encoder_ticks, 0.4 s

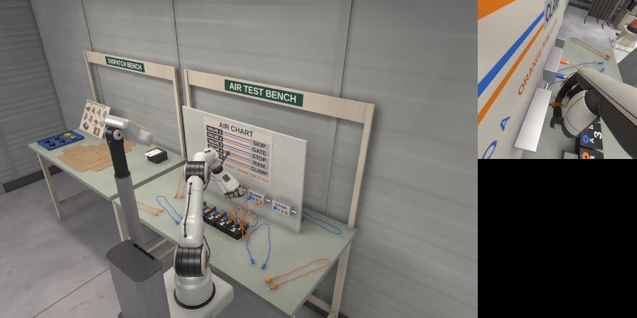R joints -38 44 69 -58 92 127, 682 312 978, 36 14 -92, -14 -97 -21, 0, tips 23 52 153, 27 80 156, 9 65 88, -15 61 79, -32 59 72. Torso joints 547. Base. Camera -537 -763 2063, 67 57 -46, 64 -77 -2
1620,2548,2836,1390,3093,3488,0,23,52,153,27,80,156,9,65,88,-15,61,79,-32,59,72,547,0,0,2048

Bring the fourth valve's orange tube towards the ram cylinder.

1623,2566,2804,1386,3104,3471,0,27,70,144,30,60,145,9,65,88,-15,62,78,-31,59,72,547,0,0,2048
